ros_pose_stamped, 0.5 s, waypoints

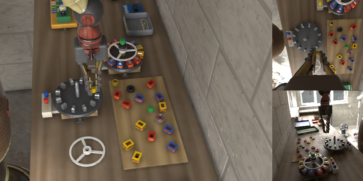R 478 -87 140, 1 0 -100, 100 -10 1, 12. Camera 356 -916 984, 21 66 -72, 96 -26 4
pose: {position: {x: 0.4782, y: -0.0873, z: 0.1403}, orientation: {x: 0.741, y: 0.672, z: 0.004, w: 0.001}}
gripper: {position: 0.0124}

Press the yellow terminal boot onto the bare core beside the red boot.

pose: {position: {x: 0.3635, y: -0.0578, z: 0.1328}, orientation: {x: 0.668, y: 0.744, z: 0.001, w: -0.001}}
gripper: {position: 0.0063}
